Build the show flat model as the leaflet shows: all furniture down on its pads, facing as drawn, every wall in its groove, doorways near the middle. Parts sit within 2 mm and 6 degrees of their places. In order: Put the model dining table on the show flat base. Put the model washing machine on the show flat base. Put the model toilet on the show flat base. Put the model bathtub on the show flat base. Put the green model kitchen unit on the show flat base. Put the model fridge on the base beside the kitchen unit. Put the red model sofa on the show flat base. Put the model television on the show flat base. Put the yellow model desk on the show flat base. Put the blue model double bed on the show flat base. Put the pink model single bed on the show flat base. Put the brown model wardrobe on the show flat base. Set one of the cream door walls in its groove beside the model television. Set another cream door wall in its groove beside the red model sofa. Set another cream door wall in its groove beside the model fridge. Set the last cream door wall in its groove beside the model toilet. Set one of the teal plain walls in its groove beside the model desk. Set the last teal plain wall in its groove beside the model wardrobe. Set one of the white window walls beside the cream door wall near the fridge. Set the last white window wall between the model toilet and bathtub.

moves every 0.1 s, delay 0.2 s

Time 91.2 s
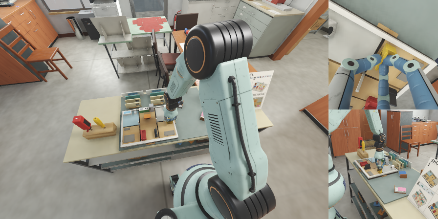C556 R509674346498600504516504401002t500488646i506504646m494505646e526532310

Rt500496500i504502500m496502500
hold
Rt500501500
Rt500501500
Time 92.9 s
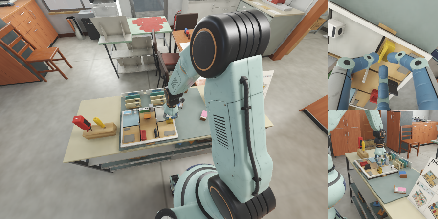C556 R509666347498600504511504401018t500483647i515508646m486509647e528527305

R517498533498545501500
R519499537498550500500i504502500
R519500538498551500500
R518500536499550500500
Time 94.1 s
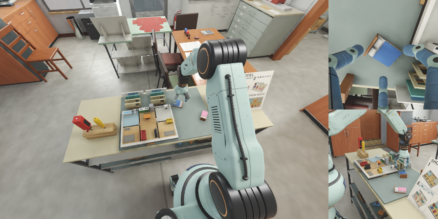C556 R529671387500600498403501524078t500453647i541523647m459523647e539548325

hold
hold
hold
R500510500500501499500
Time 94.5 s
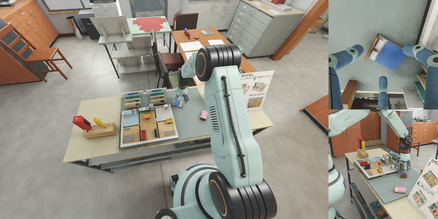C556 R530676389500600499404501529078t500453647i541523647m459523647e539552328

R500520501501501499500
R500523501501500500500
R500518501
R500511500
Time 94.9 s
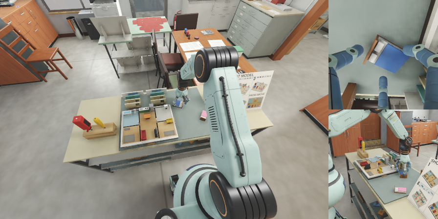C556 R530680389501600499405501530078t500453647i541523647m459523647e538554329

hold
hold
Rt500506500i495497500m505497500
Rt500512500i490494500m510494500
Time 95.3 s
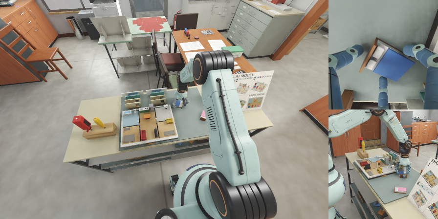C556 R530685389501600500405501530078t500453647i541523647m459523647e538558331

Ri490494500m510494500
Rt500503499i496498499m504498499
Rt500503499i493497498m507497498
Rt500507498i488494497m512494497
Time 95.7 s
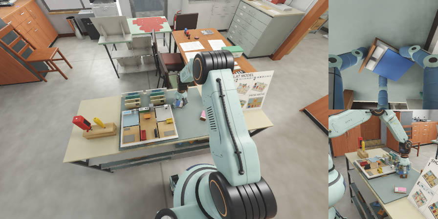C556 R530685389501600500405501530063t500462647i535520647m464520647e538558331

R500499500
R500492500i489495497
R500483499
R498470498500502500500m511495497
R495459495500504500500
R489454490500509500500
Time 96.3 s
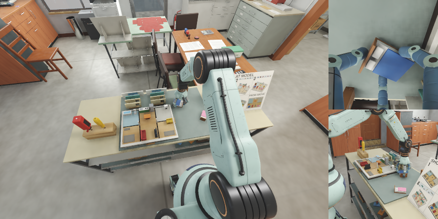C556 R530683389501600500405501530062t500462646i534519647m465519646e538555329

R481455484499516500500
R471464477499524500500
R463475470500531500500
R456486463500537500500
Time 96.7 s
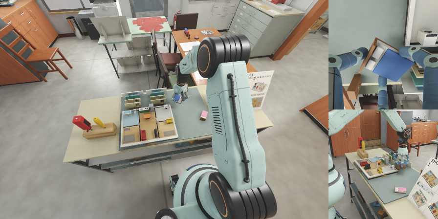C556 R525663385501600500410501543062t500462646i534519646m465519646e537542321

R451495460499541500500
R449499459499543500500
R449500459500543500500
R448500458500543501500
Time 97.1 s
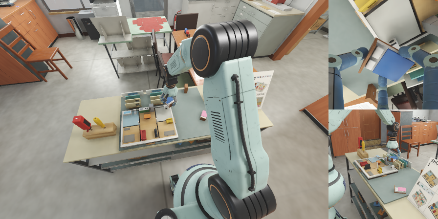C556 R506656369501600500445501583062t500462646i534519646m465519646e528532311

R448500458500543501500
R449500459500543501500
R449501458500544501500m511496497
R449501458500544500500
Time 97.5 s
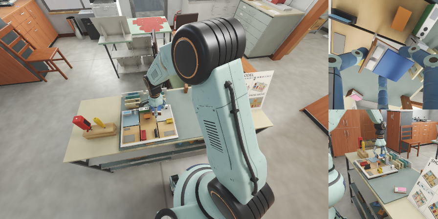C556 R484656351502600500506500600062t500462646i534519646m465519646e517529302

R449500458500543500500
R448502458500543501500
R449506459500543501500
R457514465500537501500
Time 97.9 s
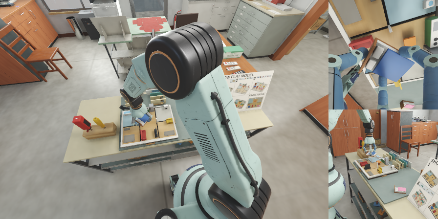C556 R462656333502600500565498576062t500462646i535519646m465519646e506529294

R466523472500529501500
R475532480500521501500
R485537489500513500500
R493533494499507500500
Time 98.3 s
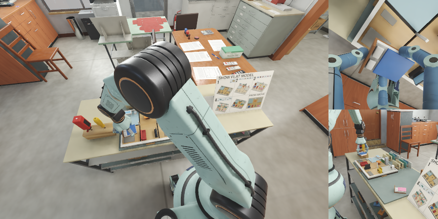C556 R443662317502600500596498529062t500463646i535519646m465519646e494535288

R497522498i488496497m511496498
R500512500500500501500
hold
hold
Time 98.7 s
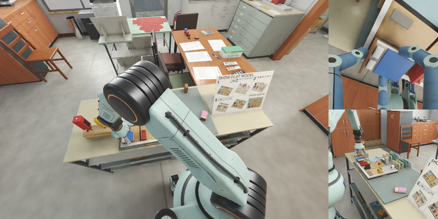C556 R439675314502600499598498517062t500463646i535519646m465519646e486544290

hold
R500501501500500501500
R501503502500500502500
R501504502500500502500
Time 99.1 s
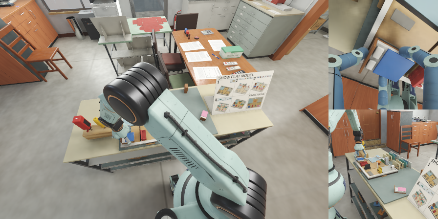C556 R439677314502600499598498518062t500463646i534519646m465519646e486545290

R501505502
R500505501
R500505500
R500505500
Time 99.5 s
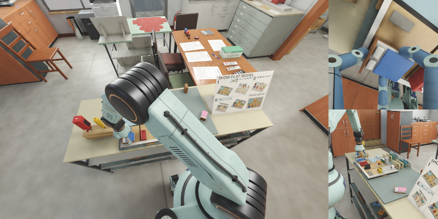C556 R439679315500600499598501517062t500463646i534519646m465519646e486545291

R500504500
hold
Ri489496498m512497498
hold
hold
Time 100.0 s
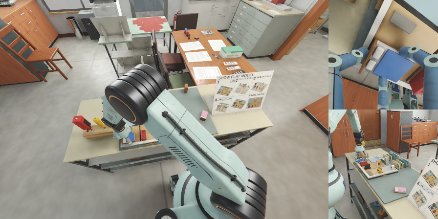C556 R439680315500600499598501517061t500463646i534520646m465520646e485546292

R500500500
hold
hold
hold
R500500500
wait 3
Rt500504499i492497498m509497498
R500501500t500501500i498499500m503499500
Rt500499500i501501500m499501500
Rt500496500i503502500m497502500
R501501500t500493500i504503500m495503500
Rt500493500i504503500m495503500
Ri502501500m498501500
Rt500498500
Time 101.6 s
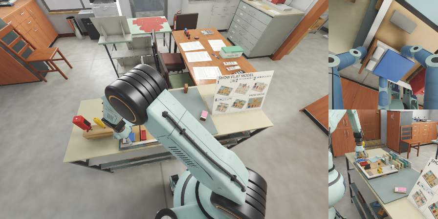C556 R439680315500600499598500517071t500458646i538522646m461522646e485547292

hold
Rm501500500
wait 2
R500498500
R500492500
R502484501
R508476503500501500500
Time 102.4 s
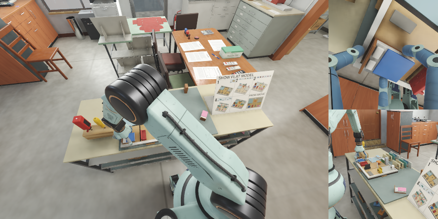C556 R439680315500600499598501517075t500455646i539522646m461523646e486546291

R518471506500502500500
R533473510500504500500
R545478514500506500500
R553486518500507499500
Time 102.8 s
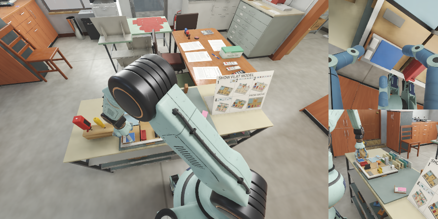C556 R443670316499600500599501516075t500455646i539522646m461523647e491539290

R557493519500508499500
R559498520500508499500
R560500520500507499500
R560501520500507499500
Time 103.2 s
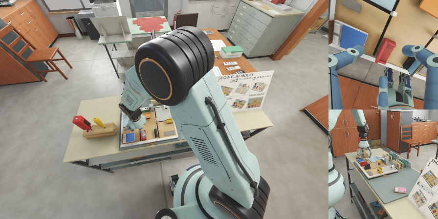C556 R465663323499600500600501506075t500455646i539522646m461523647e506529293

R560501520500508499500
R558500519500508499500
R559500519500507499500
R560500520500507499500
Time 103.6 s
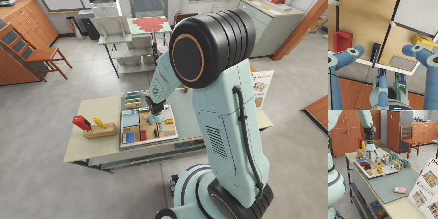C556 R492663332499600499600501494075t500455646i539522646m461523647e519525297

R560500520500508499500
R560501520501508499500
R560501520501507498500
R561500520500507498500
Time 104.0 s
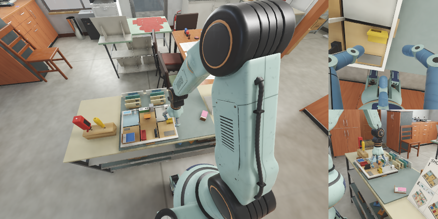C556 R518663341499600499598501482075t500455646i539522646m461523647e533523302

R560500520500508499500
R560501521500508499500
R560503521501507499500
R559507520501507499500
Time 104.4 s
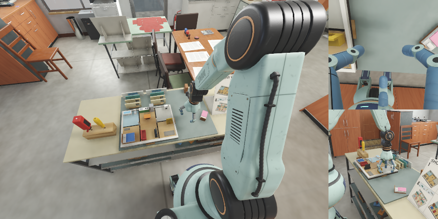C556 R544663349499600500596501471075t500455646i539522646m461523647e546524306

R555512518500507499500
R544520515500506499500
R531524511500504499500
R515523506
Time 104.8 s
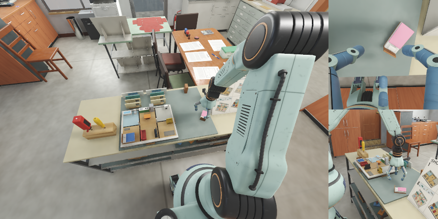C556 R566665357499600500593501462075t500455646i539522646m461523647e560530311

R505519502
R501510501501500499500
hold
hold
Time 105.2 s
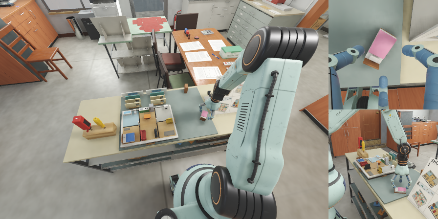C556 R577675360499600499591500458075t500455646i539522646m461523647e565538317

R500501500t500501500i499500500m501499500
R499509499t500503500i496498500m504498500
R498518499t500506499i492495499m508495499
R499520500t500502500i497498500m503498500
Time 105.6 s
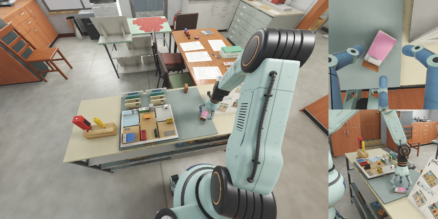C556 R578677360500600500591500458074t500455646i539522646m461523647e565538318

R500517500t500499500i501501500m499501500
R500510500500500499500t500497501
hold
hold
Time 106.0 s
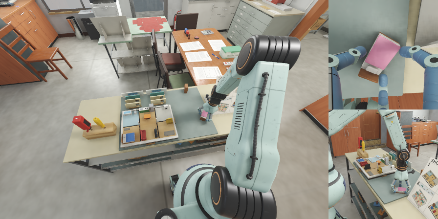C556 R577685360500600500591500458067t500458646i536520646m464521646e566543322

Rm499500500
Rt500506500i495497500m505497500
Rt500512500i490494500m510494500
Rt500512500i490494500m510494500
Rt500503499i497498499m503498499
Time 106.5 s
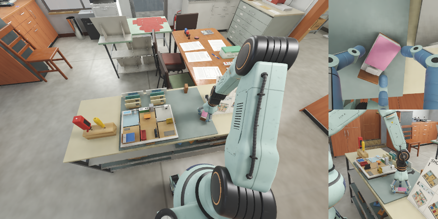C556 R577685360501600500591499458070t500456647i537521646m463522646e566544322

Rt500505498i495496498m505496498
Rt500509496i491493496m509493496
R500499500t500511496i489492496m511492496
R500492500t500513497i490492497m510492497
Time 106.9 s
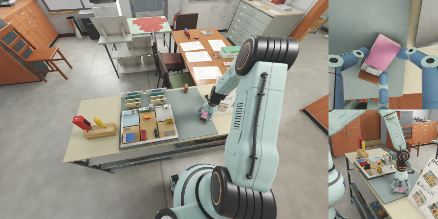C556 R577685360501600500591499458053t500464647i529518646m471518646e566544322

R498484499500498500500i495492498m505492498
R492477496500493500500t500514497i496491499m501493500
R484473492500486500500t500513496i497490498
R473476486499476500500
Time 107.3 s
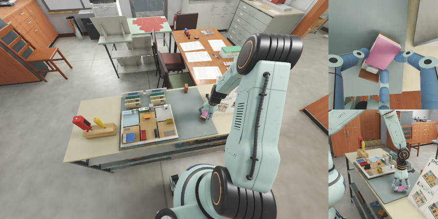C556 R577683360501600500591499458043t500465646i522516644m479515644e565541320

R461482481498465500500i497489497m501491498
R451490477498456501500
R447497475498452501500
R445499474499450501500i498489498m499492499
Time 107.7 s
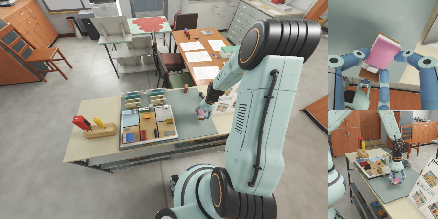C556 R565672354501600500600499494043t500465646i523516645m479515645e557532313

R445500474499450501500
R445500474498450501500
R445501474498450502500i499489497m498492499
R445502474498451502500
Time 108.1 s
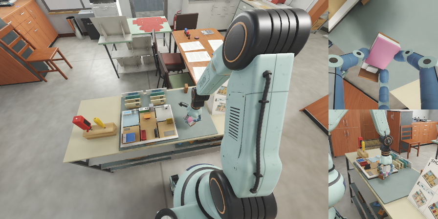C556 R542670343501600499577500563043t500465646i523515645m478515645e544527309

R449503475498454502500m497491499
R457506480499461502500
R467509485499471502500
R479512490499481501500
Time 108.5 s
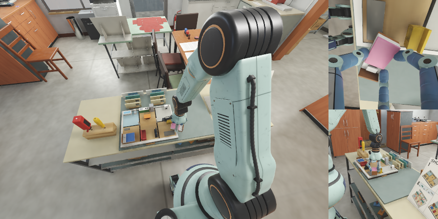C556 R519671332501600497514503599044t500464647i524515645m478514645e530526305

R489513495499491501500
R496509499500496501500
R499503500
hold
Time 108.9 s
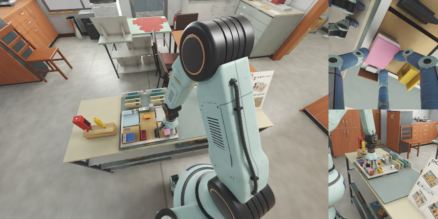C556 R509676327501600496484504599044t500464647i523514645m478514645e523530306

hold
R500500500501501499500
R500500500502501497500
R499500500503500497500
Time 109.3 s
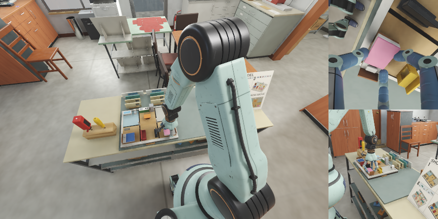C556 R508676327501600497482503598044t500464647i523515645m478514645e522530306

R499501500504500497500
R499501500504501496500
R499500500504501496500
R499500500504500496500
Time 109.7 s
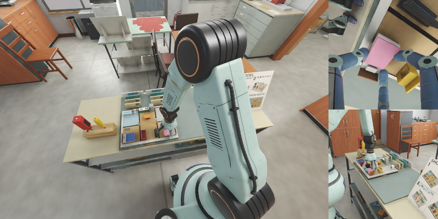C556 R508677327505600501483500599044t500464647i523514645m478514645e520530305

R499500500503500497500
R499500500502500498500
hold
hold
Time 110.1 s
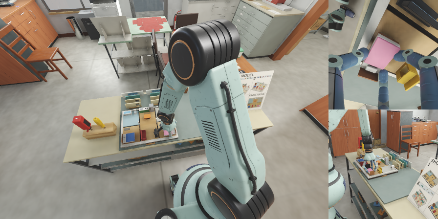C556 R508677327510599506483496599044t500464647i523514645m478514645e517531304

hold
R500501500
R499502500
R499503499
R500504499
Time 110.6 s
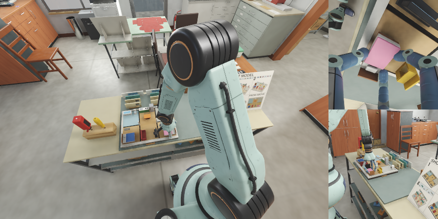C556 R508677327511599507483495598044t500464647i523514645m478514645e517531304

R500505500
R500505501i499490498
R500503500
R500502500
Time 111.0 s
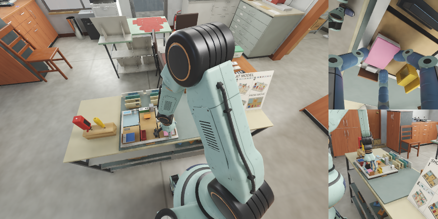C556 R508678327511599507483495598044t500464647i523514645m478514645e516532305

hold
hold
R500500500
hold
hold
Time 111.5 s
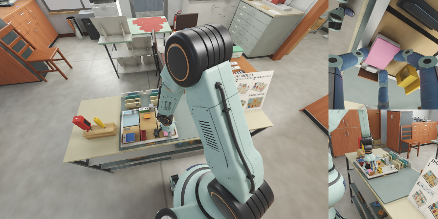C556 R508679327511599507483495598044t500464646i523514645m477514645e516532305

hold
R500500500
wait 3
Rt500511497i498495499m500496499
Rt500503499i500498500m500498500
Rt500499500i501500500m499501500
Rt500496500i503501500m497502500
Rt500495500i507503500m493503500
Rt500494500i511504501m490505501
Rt500498500
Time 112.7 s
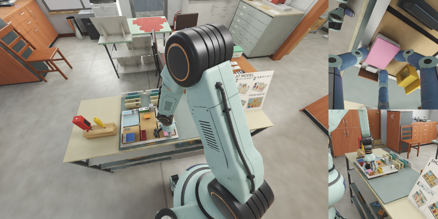C556 R508679327511599507483495598047t500462647i524516645m476515645e516532305

Rt500501500m494503501
R500498500i502501501
R500491500t500502500m498501501
R500483500
